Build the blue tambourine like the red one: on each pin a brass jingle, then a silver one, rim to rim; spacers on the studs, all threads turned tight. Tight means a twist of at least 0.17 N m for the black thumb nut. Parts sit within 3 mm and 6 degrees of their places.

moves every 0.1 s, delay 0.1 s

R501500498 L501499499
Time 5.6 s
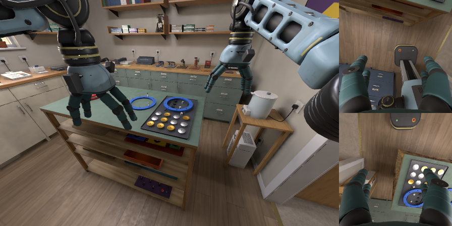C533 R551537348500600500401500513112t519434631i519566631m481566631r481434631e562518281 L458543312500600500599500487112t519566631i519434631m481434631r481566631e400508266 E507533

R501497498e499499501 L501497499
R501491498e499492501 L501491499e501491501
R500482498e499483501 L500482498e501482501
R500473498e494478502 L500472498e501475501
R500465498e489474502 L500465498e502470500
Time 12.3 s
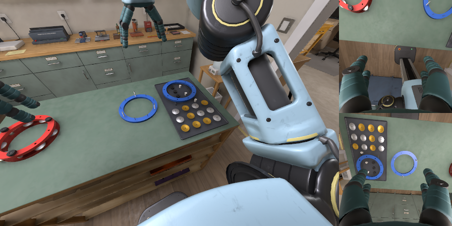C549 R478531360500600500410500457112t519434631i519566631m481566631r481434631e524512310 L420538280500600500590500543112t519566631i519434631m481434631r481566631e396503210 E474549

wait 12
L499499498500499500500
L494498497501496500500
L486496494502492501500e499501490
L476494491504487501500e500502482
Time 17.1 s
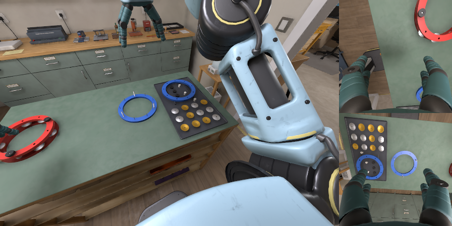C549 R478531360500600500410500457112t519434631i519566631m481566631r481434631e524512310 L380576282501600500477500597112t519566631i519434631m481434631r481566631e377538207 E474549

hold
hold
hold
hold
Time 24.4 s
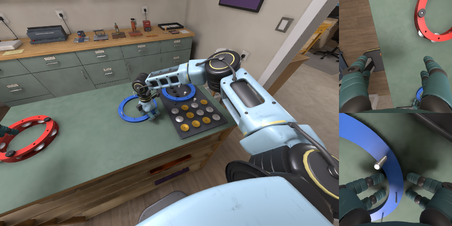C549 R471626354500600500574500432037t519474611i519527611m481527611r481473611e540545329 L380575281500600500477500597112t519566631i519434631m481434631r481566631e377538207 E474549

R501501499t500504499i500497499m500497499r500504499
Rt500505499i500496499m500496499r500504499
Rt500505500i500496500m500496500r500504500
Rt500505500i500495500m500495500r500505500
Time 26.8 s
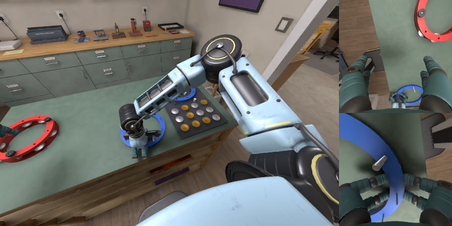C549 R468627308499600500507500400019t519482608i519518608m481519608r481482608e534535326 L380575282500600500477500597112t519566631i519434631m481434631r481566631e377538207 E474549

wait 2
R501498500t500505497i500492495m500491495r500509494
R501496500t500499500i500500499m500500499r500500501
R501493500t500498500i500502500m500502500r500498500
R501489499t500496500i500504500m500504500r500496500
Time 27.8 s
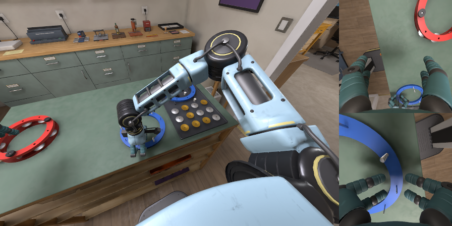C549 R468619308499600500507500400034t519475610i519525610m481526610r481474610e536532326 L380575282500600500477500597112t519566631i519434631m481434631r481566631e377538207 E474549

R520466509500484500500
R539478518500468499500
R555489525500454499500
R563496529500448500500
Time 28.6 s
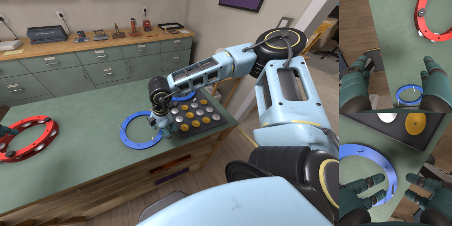C549 R494609321499600500574501433035t519474610i519526610m481526610r481474610e565531325 L380575281500600500477500597112t519566631i519434631m481434631r481566631e377538207 E474549

R564508529501444499500
R560515527500446499500
R546521521501454499500
R530524513501464499500
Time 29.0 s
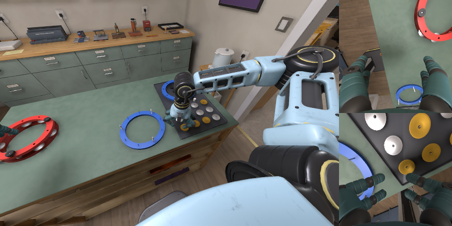C549 R514613330499600500600501491035t519474610i519526610m481526610r481474610e588540317 L380575282500600500477500597112t519566631i519434631m481434631r481566631e376538207 E474549

R516519506501478499500
R507512502
hold
hold
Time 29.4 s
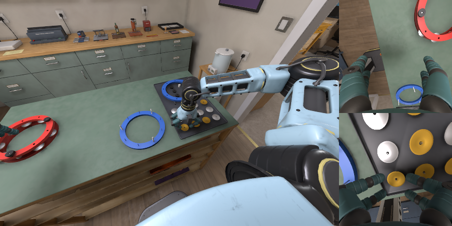C549 R518618332500600500599500510035t519474610i519526610m481526610r481474610e591543316 L380575282500600500477500597112t519566631i519434631m481434631r481566631e377538207 E474549

R501500499500499500500
hold
hold
hold
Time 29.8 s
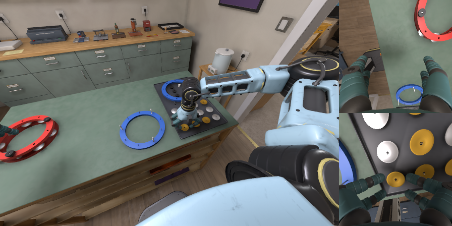C549 R518618332500600500599500511035t519474610i519526610m481526610r481474610e591543316 L380575282500600500477500597112t519566631i519434631m481434631r481566631e377538207 E474549

hold
hold
R500500499
hold
R499500499
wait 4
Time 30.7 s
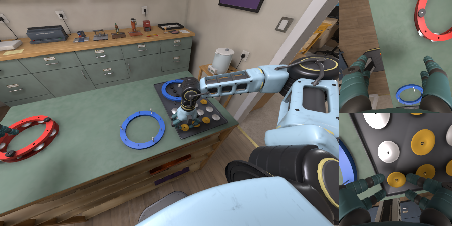C549 R518618332500600500599500511035t519474610i519526610m481526610r481474610e591543316 L380575282500600500477500597112t519566631i519434631m481434631r481566631e377538207 E474549

R502506498500501500500
R503512497
R503517497
R502516498
R502512499
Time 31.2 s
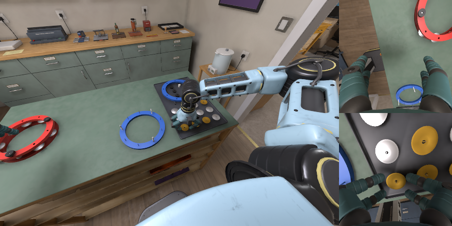C549 R518621332500600500599500510035t519474610i519526610m481526610r481474610e591544316 L380575282500600500477500597112t519566631i519434631m481434631r481566631e377538207 E474549

R501506499
hold
hold
hold
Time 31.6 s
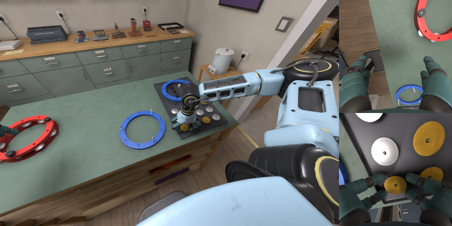C549 R519624331500600500599500510035t519474610i519526610m481526610r481474610e590545317 L380575282500600500477500597112t519566631i519434631m481434631r481566631e377538207 E474549

Rt500504499i500496499m500496499r500504499
hold
Ri500496499
Rt500505500i500495500m500495500r500506500
Rt500505500i500495500m500495500r500505500
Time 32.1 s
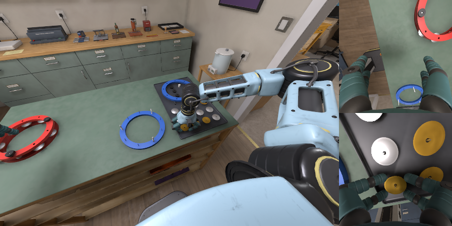C549 R519624331500600500599500510026t519479609i519521609m481522609r481478609e590545317 L380575282500600500477500597112t519566631i519434631m481434631r481566631e377538207 E474549

Rt500505500i500495500m500495500r500505500
Rt500505500i500495500m500495500r500506500
Rt500501499i500499499m500498499r500502499
Rt500501498i500497497m500496497r500504497
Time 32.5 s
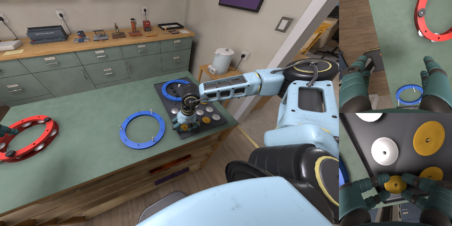C549 R519624331500600500599500510018t519483609i519518609m481518610r481482610e590545317 L380575282500600500477500597112t519566631i519434631m481434631r481566631e377538207 E474549

Rt500501498i500497497
R501500499
R501497499t500502500i500497499m500497499r500503499
R501493499i500497499m500497499r500503499
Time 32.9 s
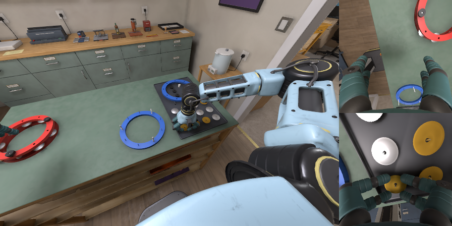C549 R519623331500600500599500510015t519484608i519516607m481515607r481485607e590545317 L380575282500600500477500597112t519566631i519434631m481434631r481566631e377538207 E474549

R500488500t500502499
R500483499t500503499i500496499m500497499r500504498
R500478499
R492473503500497500500
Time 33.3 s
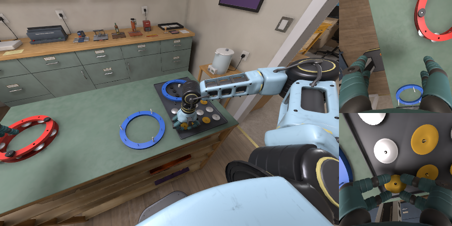C549 R519620331500600500599500510014t519485608i519515608m481515608r481485608e591544316 L380575282500600500477500597112t519566631i519434631m481434631r481566631e377538207 E474549

R477468510500490500500
R459471518500484500500
R444480524500480500500
R436492527500479500500
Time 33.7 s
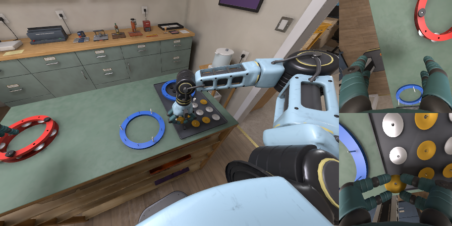C549 R509610336500600500597500523014t519485608i519515608m481515608r481485608e582539321 L380575282500600500477500597112t519566631i519434631m481434631r481566631e376538207 E474549

R433503528500479500500
R442511524501481501500
R458517517501485501500
R477517509501489501500
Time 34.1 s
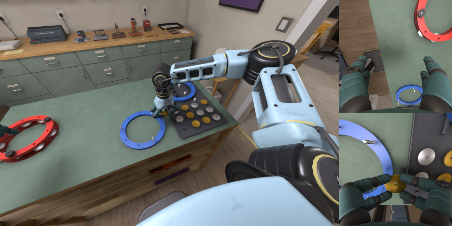C549 R492612344501600499591499541014t519485608i519515608m481515608r481485608e567538327 L380575281500600500477500597112t519566631i519434631m481434631r481566631e377538207 E474549

R490512504
hold
hold
R501501500501500501500
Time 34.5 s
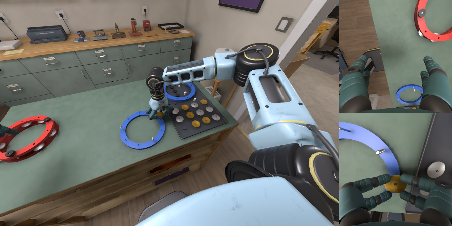C549 R488615345501600500588500548014t519485608i519515608m481515608r481485608e560540328 L380575281500600500477500597112t519566631i519434631m481434631r481566631e377538207 E474549

hold
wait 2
R501499499
hold
R501500497
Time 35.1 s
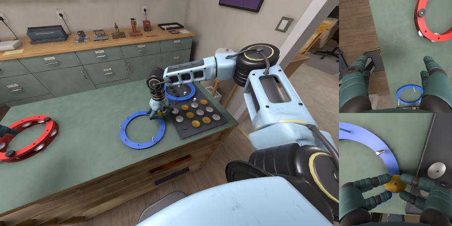C549 R488616346500600500588500548014t519485608i519515608m481515608r481485608e560540328 L380575281500600500477500597112t519566631i519434631m481434631r481566631e377538207 E474549

R501502495
R501504495
R501505496
R501506497
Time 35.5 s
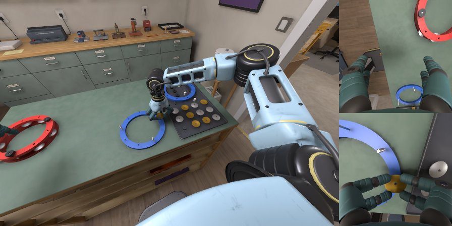C549 R488617344500600500588500548014t519485608i519515608m481515608r481485608e560541328 L380575281500600500477500597112t519566631i519434631m481434631r481566631e377538207 E474549

R501507498
R501508499
R501508499
R501508499
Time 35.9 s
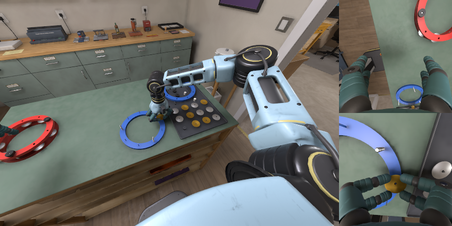C549 R488619344500600500588500548014t519485608i519515608m481515608r481485608e560542329 L380575281500600500477500597112t519566631i519434631m481434631r481566631e377538207 E474549

R501508499
R501507500
R501507500
R501507500
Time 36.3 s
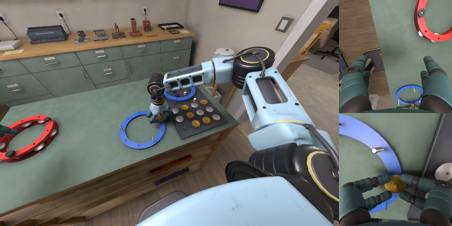C549 R488621344500600500588500548014t519485608i519515608m481515608r481485608e559542329 L380575281500600500477500597112t519566631i519434631m481434631r481566631e377538207 E474549

R501506499
hold
hold
hold
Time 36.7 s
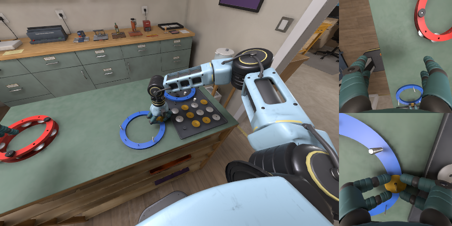C549 R488623344500600500588500548014t519485608i519515608m481515608r481485608e559543329 L380575281500600500477500597112t519566631i519434631m481434631r481566631e377538207 E474549

hold
Rr500503499
R501498500t500498500i500500499m500501500r500499500
R501496500t500492502i500507502m500507502r500493502
R501494500t500489502i500510502m500511502r500489502
R501489499i500511502r500489502
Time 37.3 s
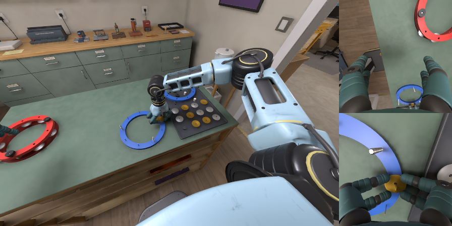C549 R488622344500600500588500548024t519479610i519520609m481520609r481481609e559543329 L380575281500600500477500597112t519566631i519434631m481434631r481566631e377538207 E474549

R501483499i500506501r500493501
R501476499e502489498
R505471499r500499500e505487497
R524471501500503500500e524486493
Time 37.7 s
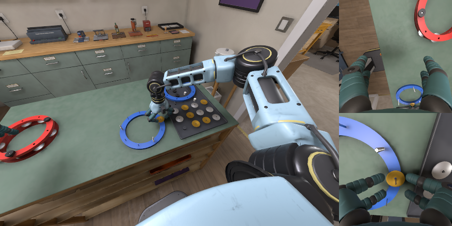C549 R488617344500600501588500548035t519474610i519525610m481525610r481474610e560542329 L380575281500600500477500597112t519566631i519434631m481434631r481566631e377538207 E474549

R546475503499506500500
R565489505499509500500
R572503505499509500500
R559517503500508500500
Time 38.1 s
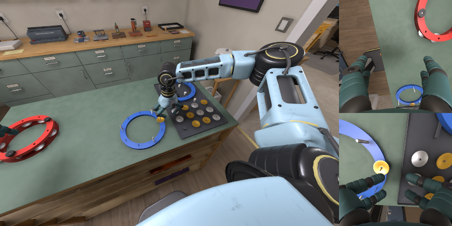C549 R504611345499600500591501541035t519474610i519525610m481525610r481474610e576539324 L380575281500600500477500597112t519566631i519434631m481434631r481566631e377538207 E474549

R539524501500506499500
R520521500500504499500
hold
hold
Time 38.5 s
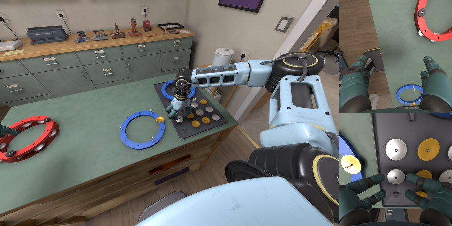C549 R513617346499600500593500536035t519474610i519525610m481525610r481474610e583543321 L380575282500600500477500597112t519566631i519434631m481434631r481566631e376538207 E474549

hold
hold
R501508498
R500516498
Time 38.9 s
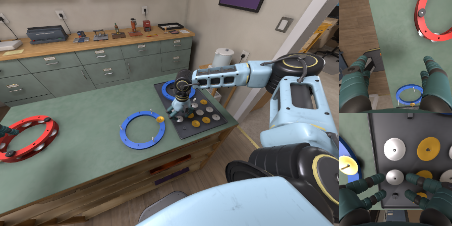C549 R513618346500600500593500536035t519474610i519525610m481525610r481474610e583543321 L380575282500600500477500597112t519566631i519434631m481434631r481566631e377538207 E474549

R500521498
R500521499
R501514499
R501508499
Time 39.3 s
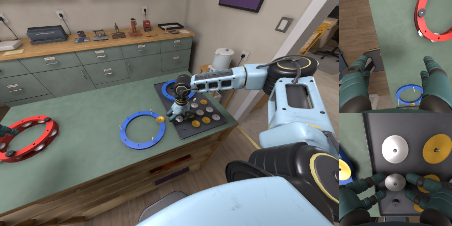C549 R513624346500600500593500536035t519474610i519525610m481525610r481474610e583545322 L380575282500600500477500597112t519566631i519434631m481434631r481566631e377538207 E474549

hold
hold
hold
Rt500504499i500496499m500496499r500504499
hold
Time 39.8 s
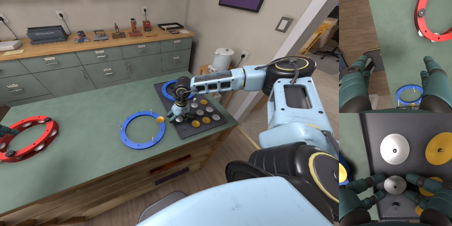C549 R513625346500600500593500536035t519474610i519525610m481525610r481474610e582546322 L380575282500600500477500597112t519566631i519434631m481434631r481566631e377538207 E474549

Ri500497499m500496499
Rt500505500i500494500m500495500r500505500
Rt500505500i500495500m500495500r500505500
Rt500503500i500497500m500495500r500505500
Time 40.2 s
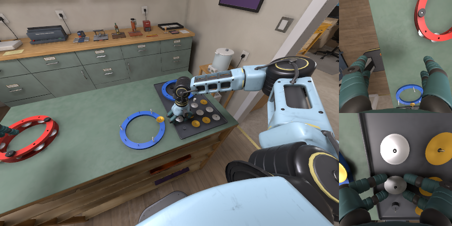C549 R513625346500600500593500536025t519479610i519521610m481521609r481479609e582546322 L380575282500600500477500597112t519566631i519434631m481434631r481566631e377538207 E474549

Rt500501499i500498498m500498499r500502499
Rt500502497i500495496m500496497r500504497
hold
R500498499t500502499i500497498m500497498r500503498
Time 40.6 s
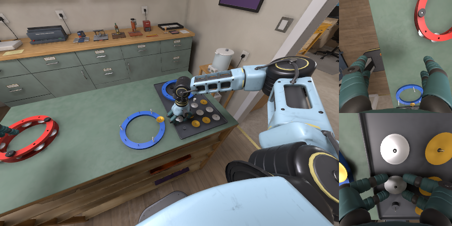C549 R513625346500600500593500536021t519481608i519518608m481518608r481481608e582545322 L380575282500600500477500597112t519566631i519434631m481434631r481566631e377538207 E474549

R500495499t500501500
R500490499
R501486499t500502499i500497499m500498499r500503499e500494499
R501480499m500497499e501491498
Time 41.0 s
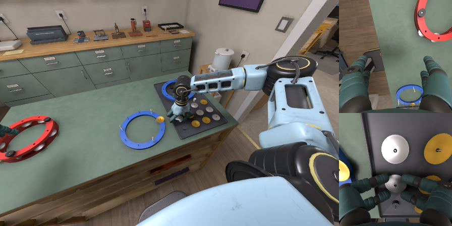C549 R513623346500600500593500536018t519482608i519517607m481517607r481483608e583545321 L380575282500600500477500597112t519566631i519434631m481434631r481566631e377538207 E474549

R498475499t500503502i500497502m500497502r500503502
R489474499500497500500t500503502i500497502m500497502r500503502
R489481498t500503501i500497502m500497502r500503502
Rt500505500i500496501m500496501r500504501
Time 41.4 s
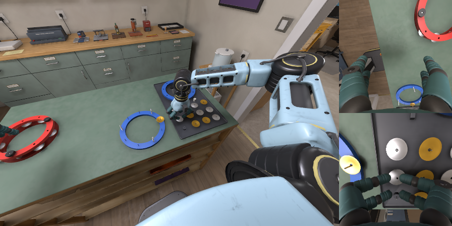C549 R511616346500600500593500538011t519486609i519513608m481513609r481487609e582542322 L380575282500600500477500597112t519566631i519434631m481434631r481566631e376538207 E474549

R497496499t500505500i500496500m500495500r500505500
Rt500505500i500495500m500495500r500505500
Rt500505500i500495500m500495500r500505500
R502500499t500491500i500509500m500510500r500490500
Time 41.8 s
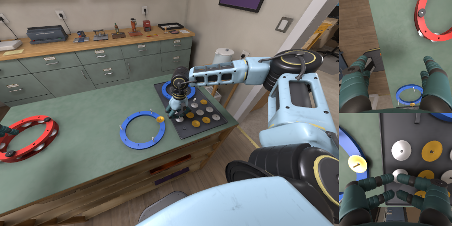C549 R510615345500600500592500538001t519492609i519508609m481508609r481492609e581541322 L380575282500600500477500597112t519566631i519434631m481434631r481566631e377538207 E474549

R504501499t500483501i500517501m500518501r500482501
R506502500500501500500i500517501
R508504500500502500500
R509506500500503500500
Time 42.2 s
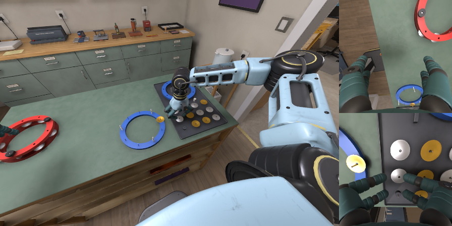C549 R512615346500600500593500538032t519475610i519524610m481524610r481476610e582542321 L380575282500600500477500597112t519566631i519434631m481434631r481566631e377538207 E474549

R508507500
R505507499500502500500
hold
R501502499
